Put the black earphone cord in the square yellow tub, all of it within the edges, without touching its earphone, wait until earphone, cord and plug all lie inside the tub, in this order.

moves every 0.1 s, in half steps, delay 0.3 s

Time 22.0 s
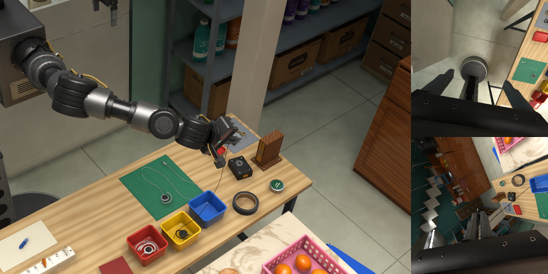C544 R552782535564559550439578487006e442737522 L436801710500600500564500423110e374703720

R402552482533572540500
R393550498535570537500
R389544514533564532500
R389540528532558528500
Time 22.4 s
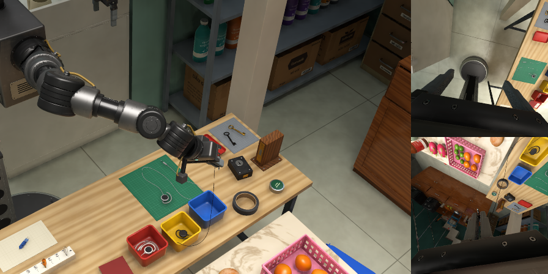C544 R539796523562573529423548542006e432734520 L436801710500600500564500423110e374703720

R393538546531554526500
R400538561529552525500
R416540574529558525500
R435546585531566526500
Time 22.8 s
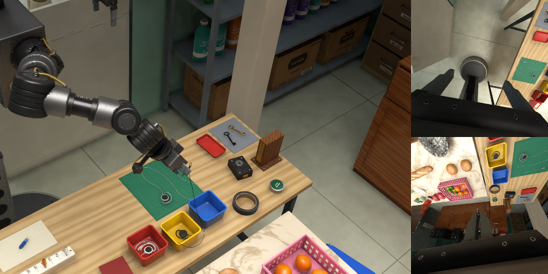C544 R515806525555581520447516583006e414733515 L436801710500600500564500423110e374703720

R468550592534572527500
R501554598536578527500
R532554595534580523500
R549552589533580519500
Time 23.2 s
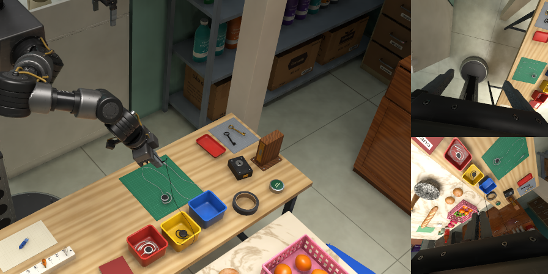C544 R496815541548587515489489599006e406733515 L435801710500600500564500423110e374703720

R542542568526564515500
R529526545516544510500
R513510521508522504500
hold
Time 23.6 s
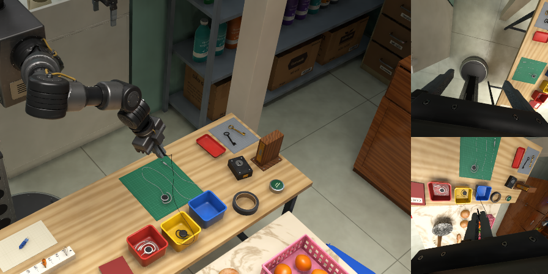C544 R501826561540591512548468582006e429736518 L436801710500600500564500423110e374703720

hold
hold
hold
hold
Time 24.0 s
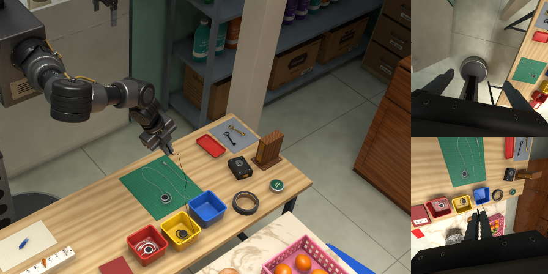C544 R505830567538592511565465567006e439739520 L436801710500600500564500423110e374703719

R501500502
hold
hold
hold
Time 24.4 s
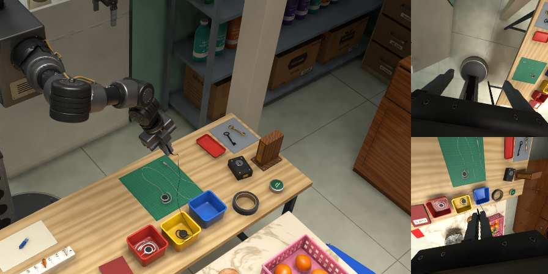C544 R505830567538592511565465567006e439739520 L436801710500600500564500423110e374703720

hold
hold
hold
hold
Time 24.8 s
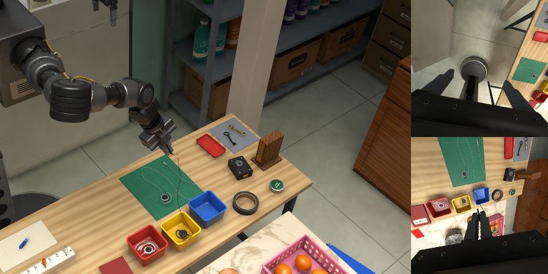C544 R505830567538592511565465568006e439739520 L436801710500600500564500423110e374703720

R517488488502514499500e504504501
R538478473504528499500
R561466460508538500500
R578458448515544500500
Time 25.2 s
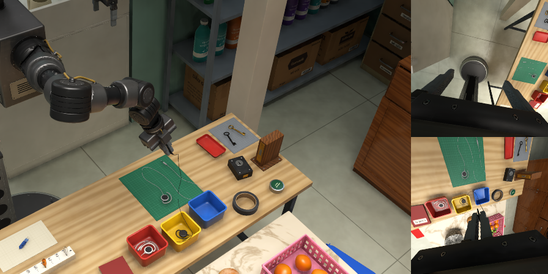C544 R505830567538592510566465567006e439739520 L436801710500600500564500423110e374703720

R583452443516544499500
R584448440518544498500
R580446441517542495500
R578444442517538493500
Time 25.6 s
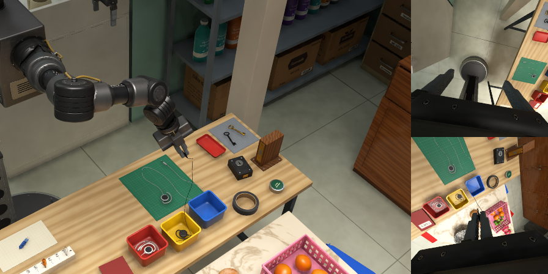C544 R520822557541591507582460541006e441740521 L436801710500600500564500423110e374703720

R573438446515536489500
R564434451515532487500
R545432463512524486500
R522432476508518485500
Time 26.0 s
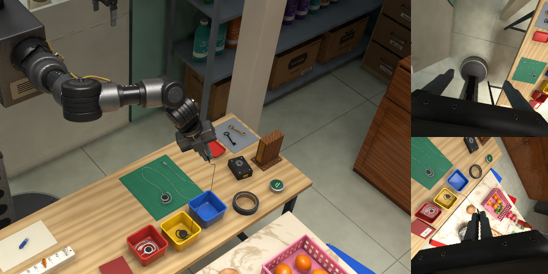C544 R537810544545589506588454509006e446741523 L436801710500600500564500423110e374703720

R492432496502510487500
R467430515498502486500
R448434533493494485500
R438434544489488485500
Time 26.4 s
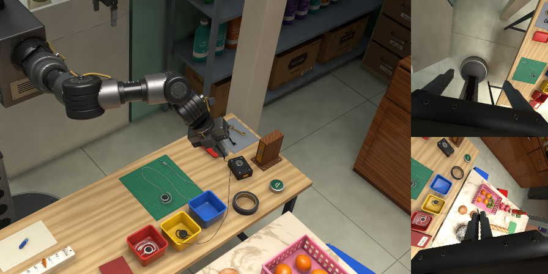C544 R545796537555583504583446490006e447739524 L436801710500600500564500423110e374703720

R437440560483482486500
R443446572478476490500
R466464586475472493500
R491484599472468496500
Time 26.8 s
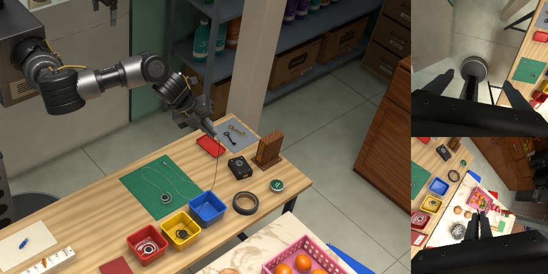C544 R534781545564577502577436499006e434734521 L436801710500600500564500423110e374703720

R522510598466464500500
R545532584464456505500
R548550546459446509500
R536560501457442509500
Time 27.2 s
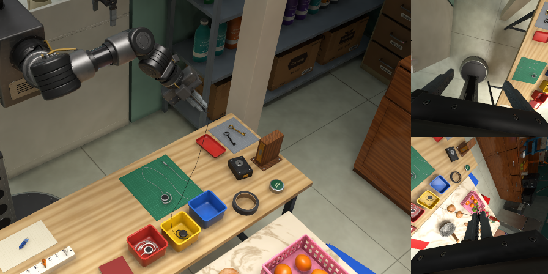C544 R528774564568574501570435528006e431725525 L435801710500600500564500423110e374703720

R504560453463448509500e501522483
R474556416471456509500e467526460
R455542403479468507500
R449534403485478505500
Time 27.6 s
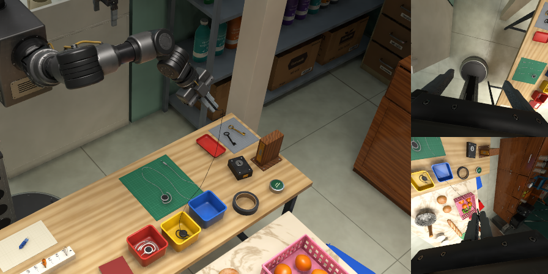C544 R537786571561579503554455571006e444723533 L436802710500600500564500423110e374703720

R444530407489484505500
R441528412492488507500
R434528416492490507500
R429530428492486507500
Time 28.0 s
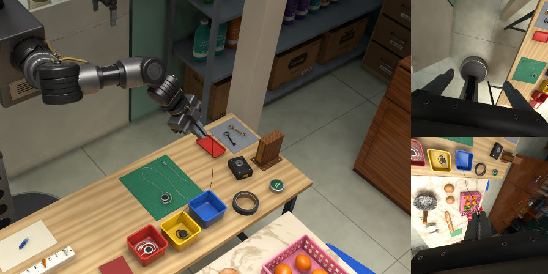C544 R528795550557582505538468587006e434728524 L435801709500600500564500423110e374703720

R427542456486478509500
R433554494482468510500
R456560535476456512500
R479564565472444511500
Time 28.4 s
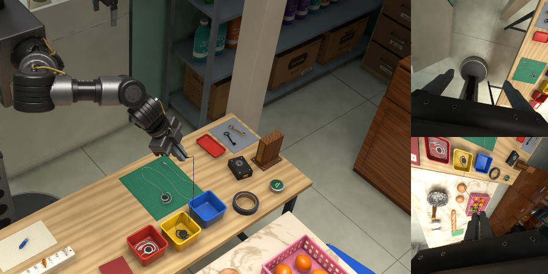C544 R513802533553585505529476593006e418731517 L436801710500600500564500423110e374703720

R498562582469440510500
R508560586472440505500
R512558580473438502500
R514554571475438500500
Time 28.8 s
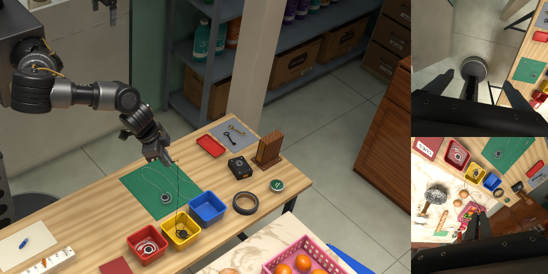C544 R505815542544590506496496600006e418732517 L435801710500600500564500423110e374703720

R512538551481454500500
R508524533487470500500
R503512516494484500500
R500502506
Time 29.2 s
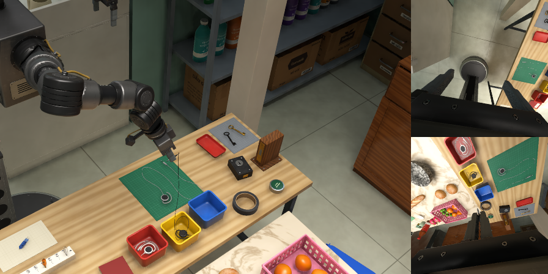C544 R507826557540591506456513589006e434735520 L436801710500600500564500423110e374703720

hold
hold
hold
hold
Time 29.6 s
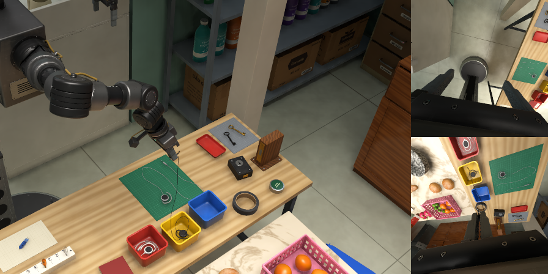C544 R509830561539592507444518581006e439737521 L436801710500600500564500423110e374703720

hold
hold
hold
hold
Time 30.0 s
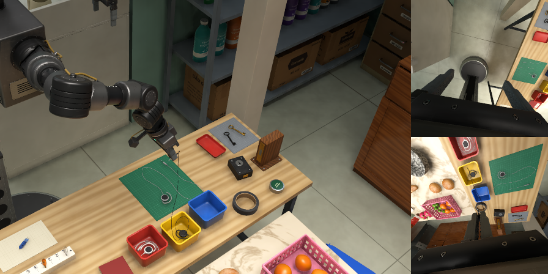C544 R509830561539592507444518581006e439737521 L436801710500600500564500423110e374703720

hold
R514502485506514500500
R532504469513530502500
R552508450520546504500
R564516436525560505500
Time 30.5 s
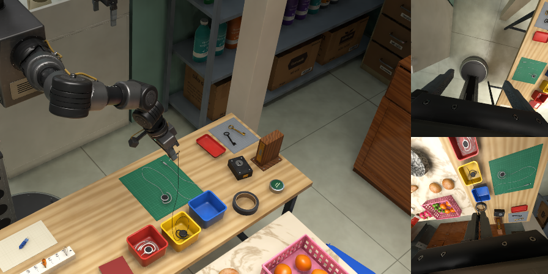C544 R509830561539592507444518581006e439737521 L436801710500600500564500423110e374703720

R568526430529570506500
R562532430532576507500
R544536440532580509500
R525542452532582509500
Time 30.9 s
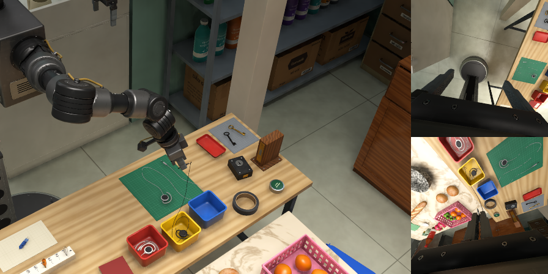C544 R519832551539592507473504596006e442741520 L436801710500600500564500423110e374703720

R499548469530578507500
R476554484530576507500
R461556510528572510500
R454556535526570511500
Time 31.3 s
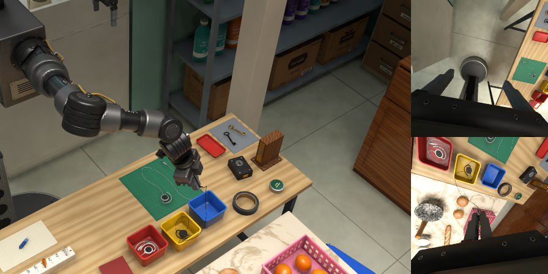C544 R529840538537593508531480593006e447751519 L436801710500600500564500423110e374703720

R458550566524568509500
R467542590524566509500
R486536595524566509500
R507536588526572511500
